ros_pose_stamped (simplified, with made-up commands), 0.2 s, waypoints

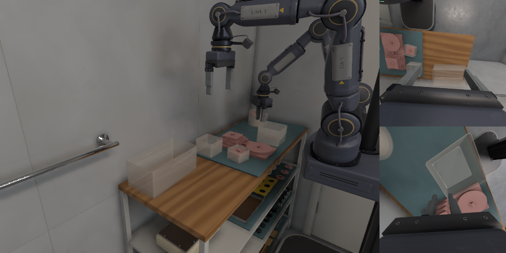R 455 -121 140, 0 0 -100, -89 46 -1, 28. L 406 399 387, 0 0 -100, 0 100 0, 110. Base. Camera -11 1080 534, 59 -73 -34, -78 -63 0
right_pose: {position: {x: 0.4551, y: -0.1206, z: 0.1404}, orientation: {x: -0.521, y: 0.853, z: -0.003, w: 0.001}}
right_gripper: {position: 0.0278}
left_pose: {position: {x: 0.4055, y: 0.3987, z: 0.3867}, orientation: {x: 0.000, y: -1.000, z: 0.001, w: 0.001}}
left_gripper: {position: 0.1100}
base: {forward: 0.0000, left: 0.0000, turn_left: 0.000}

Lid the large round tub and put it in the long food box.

right_pose: {position: {x: 0.4132, y: -0.0277, z: 0.1254}, orientation: {x: -0.647, y: 0.762, z: -0.001, w: 0.001}}
left_pose: {position: {x: 0.4055, y: 0.3989, z: 0.3866}, orientation: {x: 0.000, y: -1.000, z: 0.000, w: 0.000}}
base: {forward: 0.0003, left: 0.0003, turn_left: 0.000}
